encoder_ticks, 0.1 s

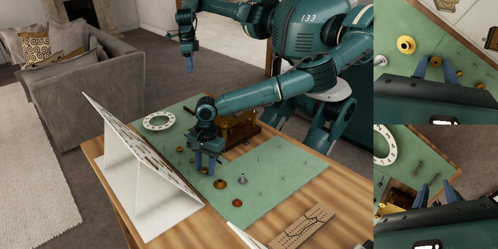R joints 117 65 -110 118 -78 90 -90, 389 -286 170, -1 0 -100, -64 -77 1, 34. L joints 88 10 -110 52 -87 69 -117, 623 108 14, 15 6 -99, 35 -94 0, 36. Torso joints 349. Base. Camera 976 634 621, -42 -72 -56, -82 56 -10
3381,2793,797,3386,1162,3070,1024,34,3054,2166,801,2635,1059,2836,716,36,349,0,0,2048

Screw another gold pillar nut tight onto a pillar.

3381,2793,797,3386,1162,3070,1024,34,3054,2166,801,2635,1059,2836,716,0,349,0,0,2048
